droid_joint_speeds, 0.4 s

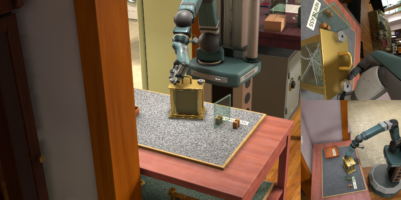R joints -20 15 92 33 -46, 629 192 162, 33 -34 -88, 57 82 -10, 19, tips 16 23 125, 16 70 125, 7 43 70. Torso joints 479. Base. Camera 2008 1218 897, -69 -58 -43, -62 78 -5

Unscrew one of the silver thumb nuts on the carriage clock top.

[0.04, -0.03, -0.06, -0.03, 0.46, 0.80, -0.003, 0.002, 0.000, 0.000, 0.000, 0.000, -0.001, 0.001, 0.007, 0.000, 0.000, 0.000, 0.000]
